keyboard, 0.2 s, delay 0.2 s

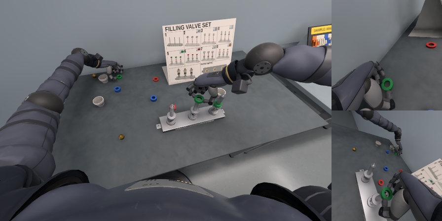R 131 355 286, -4 100 -7, -83 1 55, 18, tips 17 23 107, 17 69 108, 6 45 63, -10 43 56, -22 42 51. L -302 495 594, 31 94 -14, -40 0 -92, 27, tips 16 -18 106, 16 -76 107, 6 -44 74, -10 -40 66, -21 -39 60. Base. Camera 504, 0 83 55, 100 0 0

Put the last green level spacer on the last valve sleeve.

R> d1 f27 x15 L> x8 index 0 -2 0 ring 0 0 1 little 0 0 1
